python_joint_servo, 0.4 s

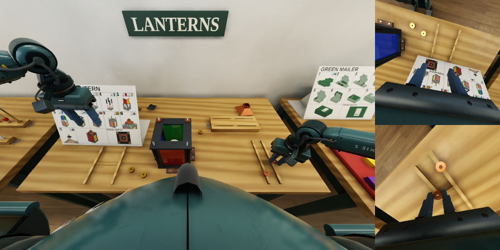R joints 83 78 -114 111 -103 62 -118, 354 -389 46, 0 0 -100, 44 90 0, 22. L joints 111 71 -106 112 -83 92 -140, 400 341 250, -2 1 -100, -1 100 1, 52. Torso joints 500. Base. Head 0 49. Camera 108 0 565, 66 0 -75, 0 -100 0
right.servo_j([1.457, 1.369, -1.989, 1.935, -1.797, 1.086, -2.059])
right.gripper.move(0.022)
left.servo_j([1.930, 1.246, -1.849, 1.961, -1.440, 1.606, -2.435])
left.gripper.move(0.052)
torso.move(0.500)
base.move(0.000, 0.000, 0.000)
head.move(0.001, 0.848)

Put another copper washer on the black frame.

right.servo_j([1.599, 1.303, -1.936, 2.123, -1.744, 1.278, -1.833])
right.gripper.move(0.000)
left.servo_j([1.931, 1.246, -1.848, 1.960, -1.439, 1.608, -2.435])
